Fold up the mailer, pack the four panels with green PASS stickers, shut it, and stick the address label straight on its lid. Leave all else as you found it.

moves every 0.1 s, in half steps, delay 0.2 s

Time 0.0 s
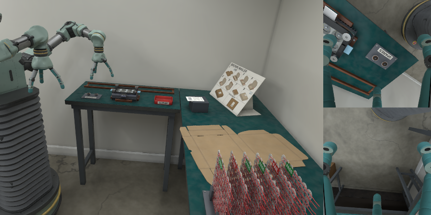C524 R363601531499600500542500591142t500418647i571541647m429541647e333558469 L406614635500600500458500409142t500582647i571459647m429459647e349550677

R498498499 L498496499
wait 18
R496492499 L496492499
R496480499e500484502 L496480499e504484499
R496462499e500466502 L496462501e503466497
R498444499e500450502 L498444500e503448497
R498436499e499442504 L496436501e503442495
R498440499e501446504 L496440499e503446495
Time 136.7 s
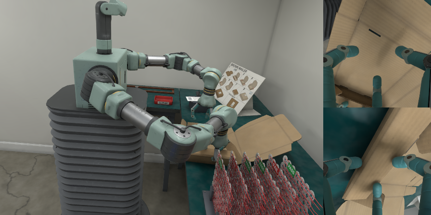C524 R568647476504594533510466594058t500463638i532518638m468519638e518591405 L569638537498600500559501581064t500541643i535480643m466480642e531575597

R498496519482500502500 L626490511487500456500t500488496i486508495m513508495
R499502515t500500501 L627492509485500456500t500503501i498501497m501501498
R499506515 L627494509482500457500t500505498i502499495m499499497
R498510511498500500500 L627496509480500459500t500503497i505497498
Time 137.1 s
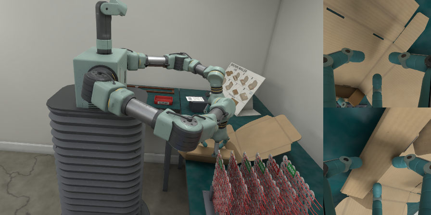C524 R568646478502598520510480597058t500463638i532518638m468519638e523586411 L591636539524597493558492581036t500526635i522487636m478487634e531577597

Rt500501500 L621504508477496464500t500499498
L611514507473490472500t500498499
L592526507467482481500
R497510505 L576532507462478488500
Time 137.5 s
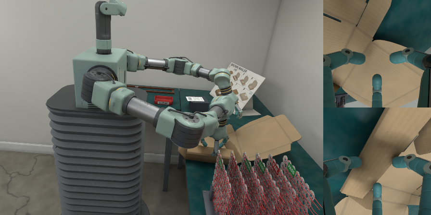C524 R568646479502598518511482598058t500462638i532518638m468519638e524586413 L614635539545587482555489583044t500531633i526485632m474485633e532585593

L563534504459478493500
L556534501458480498500
Rt500502502i500501500 L543528490461490499500
L527518475467504498500
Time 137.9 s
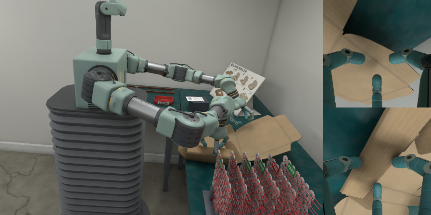C524 R568646479502598517511482598058t500463638i532518638m468519638e524586413 L628640540553579469544505590044t500530633i526485632m474485633e532594586

L508510463477520491500
L492506459489530486500
Rt500501501i500499500 L480498470504534483500
L474486484517536484500
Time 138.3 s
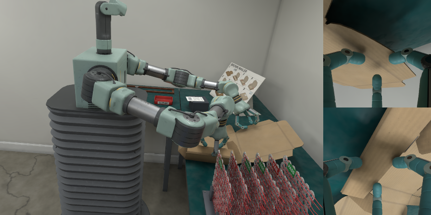C524 R568647480502598518511482598058t500464639i532519638m468519638e524586413 L633644535553571453547521586044t500530633i526485632m474485633e533597579

L467476502526534488500
Rt500500501 L462470511529534493500
L456464515531532499500
L452460513533530502500
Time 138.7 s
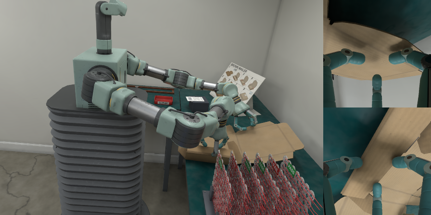C524 R568647480502598518511482598057t500464639i532518638m468519638e524586413 L629642532549571449566508575044t500530633i526485632m474485633e532596583

L447460512534530506500
Rt500499501 L441460512535530508500
L435462513535532508500
L430466517532532507500
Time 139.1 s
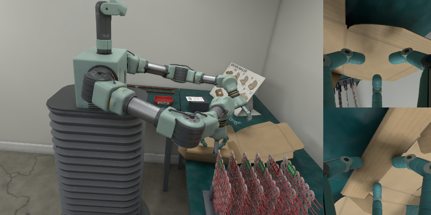C524 R568647480502598518510482598057t500464639i532518638m468519638e524586413 L621636535539581456579495561044t500530633i526485632m474485633e533588589

R497504503502500500500 L424470518529534508500
L420474519527536510500
Rt500499501 L420480519525536510500
L420486517522536507500
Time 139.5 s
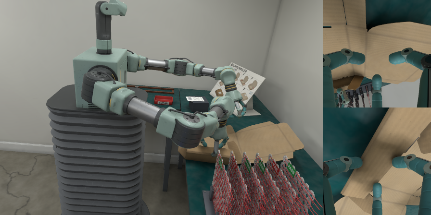C524 R568647480502598518511482598058t500463639i532518638m468519638e524586413 L609631538528590466589488543044t500530633i526485632m474485633e531580596

L430494517517530504500
L443498511513524501500
L465500506508514500500
hold
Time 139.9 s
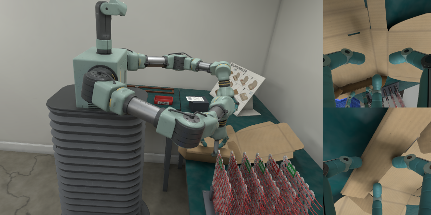C524 R568647480503598518510482598058t500463639i532518638m468519638e524586413 L595629541519595474597487522044t500530633i526485632m474485633e529576602

L494498501502502500500
hold
Rt500499500
L498498500
hold
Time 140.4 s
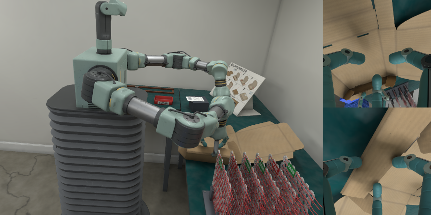C524 R568647480502598518511482598058t500463639i532518638m468519638e524586413 L592630542518595476597486518044t500530633i526485632m474485633e529575603

Rt500500501
L500496498
Ri500501500
hold
hold
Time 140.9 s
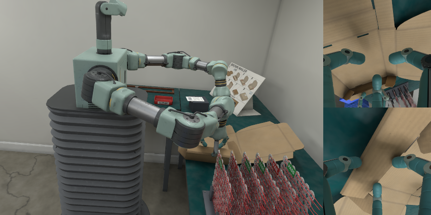C524 R568647480502598518510482598058t500463638i532518638m468519638e524586413 L593630542518595476597486518044t500530633i526485632m474485633e529575603

hold
R494504499 B501501500
R489504498 B504502499
R483504498t500501501 B507503498
R479504499 B509503498
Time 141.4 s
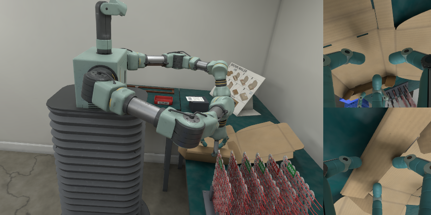C524 R568647480503598518510482598058t500463638i532519638m468519638e524586413 L593629542518595476597486518044t500530633i526485632m474485633e529575603

R475504498i500499500 B511504498
R470504497502498500500 B513505497
R468504495 B515506496
R466504496 B515506497
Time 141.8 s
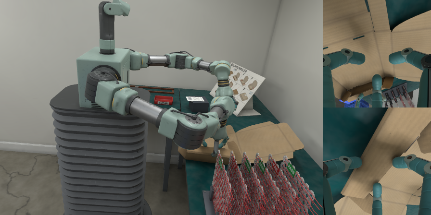C524 R568647480503598518511482598058t500463638i532519638m468519638e527587411 L597629542518595475598486517044t500530633i526485632m474485633e534575604

R466504496502498500500 B515507497
R468504495 B515506497
R468504495502496501500 B514506496
R470504497t500501501 L498498500 B513505497
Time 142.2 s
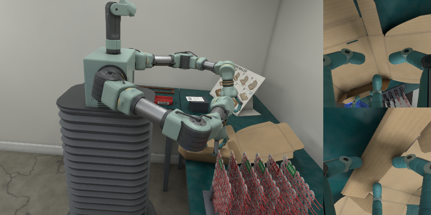C524 R568647480503598518511482598058t500463638i532518638m468519638e529587410 L604629543518595475598486516044t500530633i526485632m474485633e541575606

R474502496 B511505498
R479502497 B509503498
R484502500 B506502499
hold
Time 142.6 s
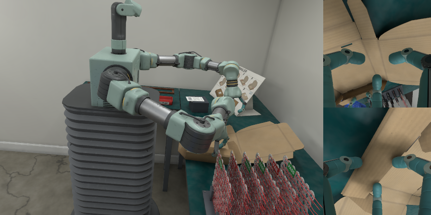C524 R569647480502598518511482598057t500464639i532518638m468519638e532588408 L609630544517595475598486515044t500530633i526485632m474485633e546575607

R494502499
hold
Rt500499500
hold
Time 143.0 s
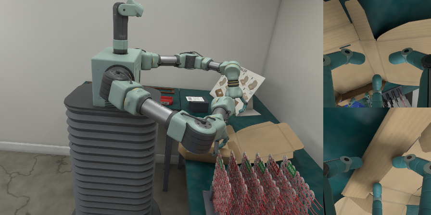C524 R568647480502598518511481598057t500464639i532518638m468519638e532588408 L609629544518595475598486515044t500530633i526485632m474485633e547575607

hold
Ri500501500
hold
hold
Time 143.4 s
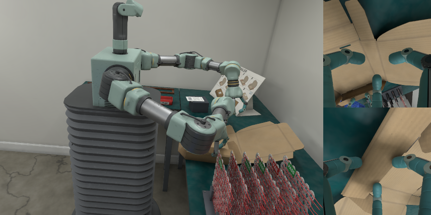C524 R568647480502598519511481598058t500463638i532519638m468519638e532588408 L609630544518595475598486515044t500530633i526485632m474485633e547575607

R498498500500500500500 L496500501498492500500
Rt500501499 L497504503495484503500
Rm500499500 L495508505491474506500
L495512505488466509500
Rt500501500 L496514507486462510500
L499514506483460508500
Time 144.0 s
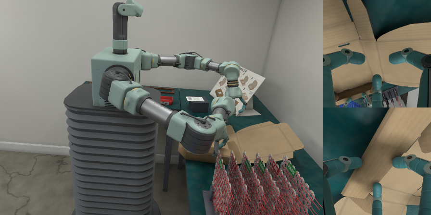C524 R568647480502598518511482598058t500463638i532519638m468519638e532588408 L609631544518595474596489526044t500530633i526485632m474485633e546577608

L501516506481460509500
Rt500502500 L503516503480460509500
L505518505480460511500
L508516506480462511500
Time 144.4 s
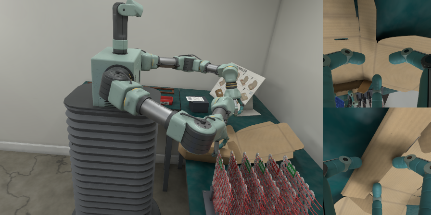C524 R568647480502598519511481598058t500463638i532519638m468518638e532588408 L610634545520593469587498549044t500530633i526485632m474485633e545583611

Rm500500501 L508518506480462511500
L508520506478464511500
Rt500502500 L514520505476464512500
L520520506474466512500
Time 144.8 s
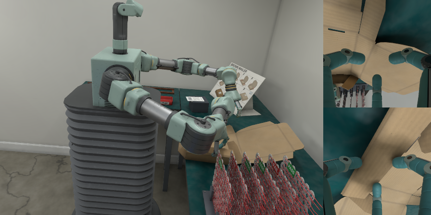C524 R568647480502598519511481598058t500463638i532519638m468518639e532588408 L611637546521590462573511567044t500530633i526485632m474485633e543588612

L528522504474466512500
L533524500472468513500
L540524497470468511500
L548524495470470511500
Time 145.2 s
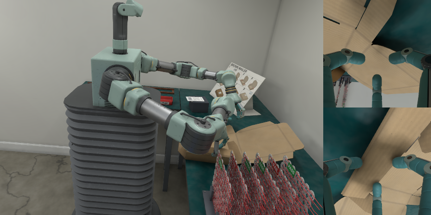C524 R568647480502598518511481598057t500464638i532519638m468519639e532588408 L615641546523585453556527578044t500530633i526485632m474485633e542595611

L556524493468470514500
Rm500500499 L561524490470472513500
L563520479474478510500
L558514466481484507500
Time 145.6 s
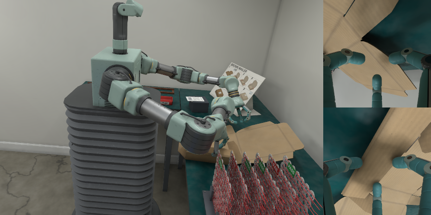C524 R568647480502598518511481598057t500464638i532519638m468519639e532588408 L625646545526578443538546580044t500530633i526485632m474485633e544600603

L538502454
L514498447
L493488452503504495500
L481482463508512490500
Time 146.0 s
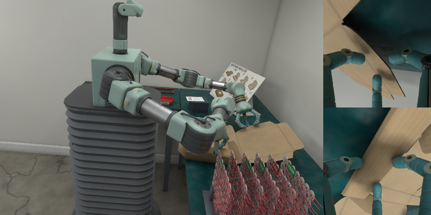C524 R568647480502598518511481598057t500464638i532519638m468519638e532588408 L634648539527572437529557577044t500530633i526485632m474485633e549599590

Ri500499500 L475474481511522485500
L472470496516528480500
Rt500500499 L471468507517532477500
L469466509517534477500
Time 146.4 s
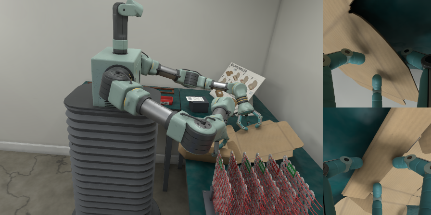C524 R568647480502598519511481598057t500464638i532519638m468519638e532588408 L632646533527574438538551577044t500530633i526485632m474485633e548599592

L467468510518536479500
L467466510520536481500
Rt500501500 L463466509525534484500
L461464509528532487500
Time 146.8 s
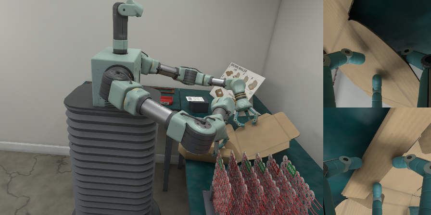C524 R568647480502598519511481598057t500464637i532518638m468519638e532588408 L627641534524577441560536571044t500530633i526485632m474485633e547596598

L457468508530530489500
Ri500501501 L455468509530530489500
L451470512530532489500t500499499
L447470512528534489500
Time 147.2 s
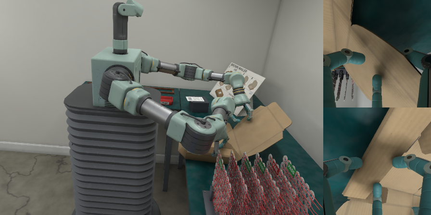C524 R568647480502598519511481598057t500464638i532518638m468519638e532588408 L621636536521584450575519563044t500530633i526485632m474485633e547589603

Rt500500501 L442474516526536490500
Rt500499501 L440476516524536490500
L438480517525538492500
L436482517523538493500
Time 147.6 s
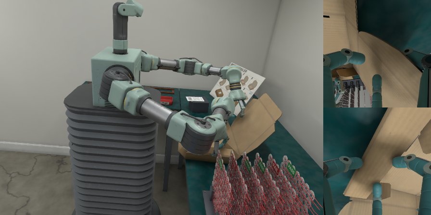C524 R568647480502598519511481598057t500464638i532519639m468519638e532588408 L612631539518590461588503548045t500531633i526485632m474485633e546582608

L432484516523536494500t500497499
L431490514519534495500
L439494510516528498500t500495498
Rt500502500i500499499 L452498507512520499500
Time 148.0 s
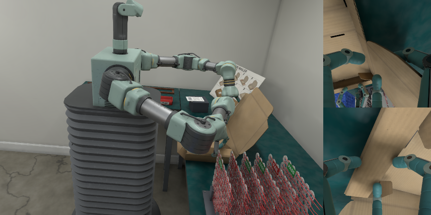C524 R568647480502598518511481598059t500462639i532519639m468519638e532588408 L601628543515594470596493528046t500532633i526485632m474485633e544577613

L472498503506512501500
Lt500496499
Rt500502500
hold
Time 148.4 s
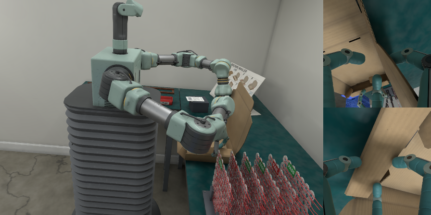C524 R568647480502598518511482598058t500462639i532518638m468519638e532588408 L594628544514595473598490516044t500530632i526485632m474485633e542575616

hold
Rt500502500 Lt500499500
hold
hold
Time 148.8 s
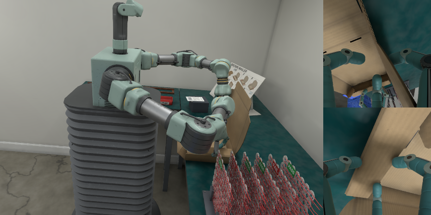C524 R568647480502598518511482598058t500463639i532518638m468519638e532588408 L594628544513595473598491516043t500529632i526485632m474485633e542575616

L505500497t500501500m499500500
L516500498502500500500t500505505i508495509m492496508
L527500502t500517515i511494513m489494512
L536498512t500527514i517490512m483490512
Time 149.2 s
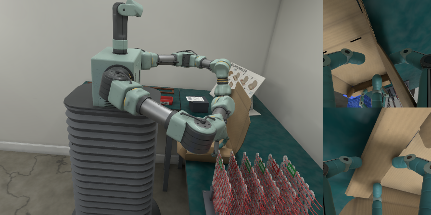C524 R568647480502598518511482598058t500463639i532518638m468519638e532588408 L594628544513596473598491516044t500529633i526485633m473485633e543575615

L538496547t500523508i513493506m487492506
Ri500500501 L532494581500498500500t500511501
L498496589503488505500t500499499
Ri500500501m500500501 L461500569506478509500t500497499
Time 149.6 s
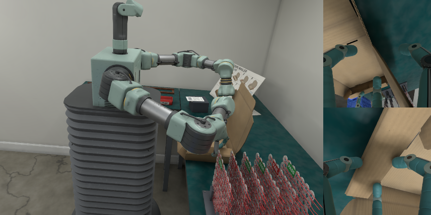C524 R568647480502598519511481598057t500464639i532518638m468519638e532588408 L600628548513596474598491515089t500556648i544475646m456475646e543574616

Rt500499500 L436506542508468515500
L430508527510462516500t500499500
L428510517510460518500
Ri501501501 L427512513510460516500
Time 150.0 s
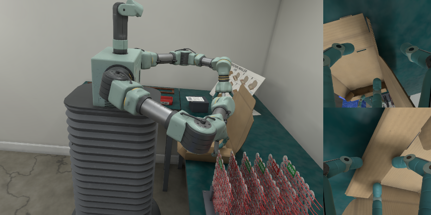C524 R568647480502598519511481598057t500464639i532518639m468519639e532588408 L595629561511597479596496529090t500554647i546474646m454473646e538574623

Ri501501500 L423512506510460514500
L422512502511460514500
Rm500500499 L420512490511458514500
L419512480511458514500
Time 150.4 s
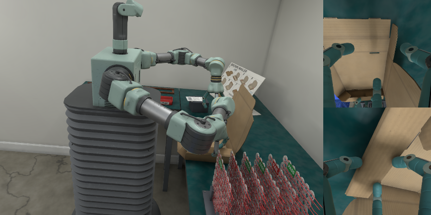C524 R568647480502598519511481598058t500463639i532518639m468519639e532588408 L582631563506599487586502551090t500553647i546474646m454473646e535574627

L420514467509458512500
L424516458511458510500
Rm500500501 L427518454510458508500
L431520451510458508500
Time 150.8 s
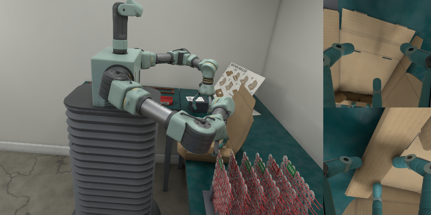C524 R568647480502598519511481598058t500463639i532519638m468519638e532588408 L568634560501600494570504571090t500553647i546474646m454473646e536576625

L433520450508458506500
Ri500499500 L437522449510456506500
L440522446510456506500
L443522444510458506500
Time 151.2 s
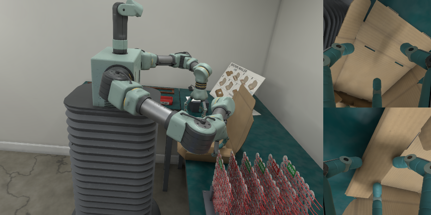C524 R568647480502598519511481598058t500463639i532519639m468519639e532588408 L556638552497600500549501587090t500553647i546474646m454473646e540581619

L448522445509458504500
Rm499500500 L450522446509460504500
Ri499500500 L460518452509464502500
L468514460507472503500
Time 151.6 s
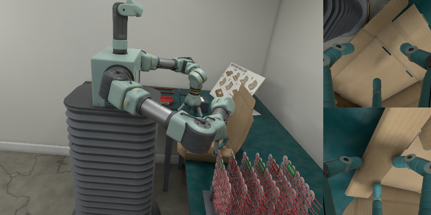C524 R568647480502598519511481598058t500463639i532518638m468519639e532588408 L546642542494600505525497597090t500553647i546474646m454473646e545587608

L480508478
R498498500
L498500499500498500500
L498498500
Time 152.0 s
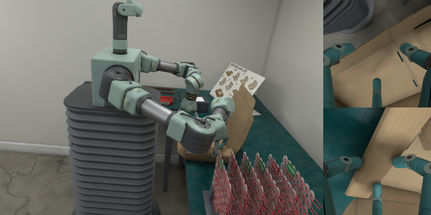C524 R568647480502598519511481598058t500463639i532519638m468519639e532588408 L541645536492599508510493599090t500553647i546474646m454473646e547591601

hold
L498500500
Rm500499500 L496518501499500496500
L494540499499500494500
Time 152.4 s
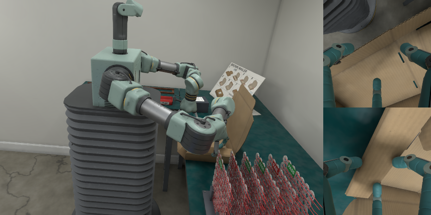C524 R568647480502598519511481598058t500463639i532519638m468519639e532588408 L541645536492599508509493599090t500553647i546474646m454473646e547591601

L491554498499498494500
L495552497499496494500
L509536496500496498500
L520524497
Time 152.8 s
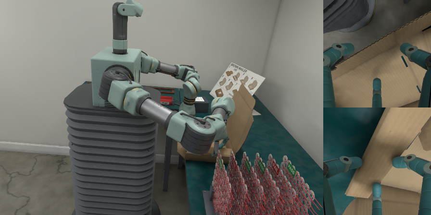C524 R568647480502598519511481598058t500463639i532518638m468518639e532588408 L540653535494600507508494599090t500553647i546474646m454473646e546596601

L524516496501500504500
L518516500501502504500
L512516499501504504500
L509516502499506504500
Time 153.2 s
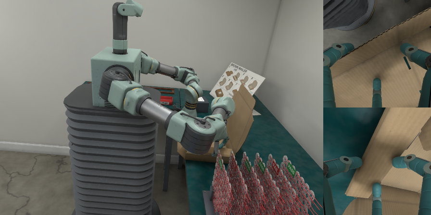C524 R568647480502598519511481598058t500463639i532518638m468518638e532588408 L544657535493599507508493599090t500553647i547474646m454473646e546598600

Ri501500500 L510514506500514508500m498500501
Rm500501500 L511512512501524514500i496500501m497498502
L514510515502534518500m496498503
L514508517503538520500i494502501m494497503
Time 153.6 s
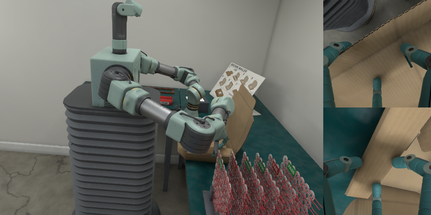C524 R568647480502598519511481598058t500463639i532518638m468518638e532588408 L546658535491599506515495599090t500553647i549472646m458476645e546598601

L514508517503538520500m492496503
L514510517505538519500i494503501m491495503
L514510515505538519500m489495503
L513510513505536519500i495504500m488495503
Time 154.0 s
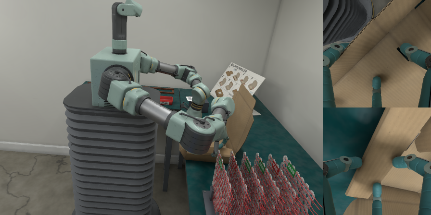C524 R568647480502598519511481598058t500463639i532519638m468518638e532588408 L549657537484598509538498593087t500553647i547471647m460475645e547594601

L513510511505534519500i495505500m486495503
L513512511505532519500i496505500m485494503
L512512509504530518500i497505500m483494502
L511514510506528515500i497506500m482494502
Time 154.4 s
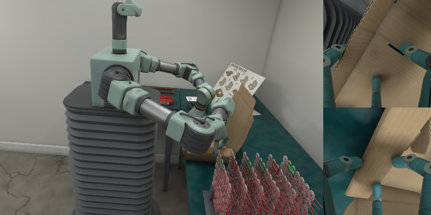C524 R568647480502598519511481598058t500463639i532518638m468519638e532588408 L551656538478597513556502583086t500553647i545471647m461475646e549590598

L508514508505524511500m480494502
L506514507506520509500m479494501
L503516505506512507500i497508499m478494500
L501516506m476493500
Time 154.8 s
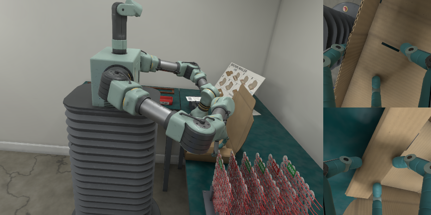C524 R568647480502598519511481598058t500463639i532518638m468519638e532588408 L553656539474595515567506574087t500553647i546470647m460475647e550587596

Li497509499m475493500
Li497510499m474493499
Lm473493499
Rt500502498i497499497m503498497 Li497510499m472492498
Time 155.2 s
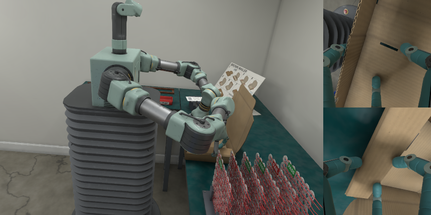C524 R568647480502598519511481598058t500463639i532518638m468519638e532588408 L553656539474595516569507572087t500553647i546471647m460474647e550587596

R499500496504498499500t500504498i495498499m504497499 Li496510499m471492498
R500502490506496499500t500510496i487493495m512493495 Li496510499m470492498
R501506487512494499500t500505499i494496499m506497499 L500516502507502503500i496510499m470492497
R501510487514494499500t500502499i498498499m502499499 L500516502m469492497
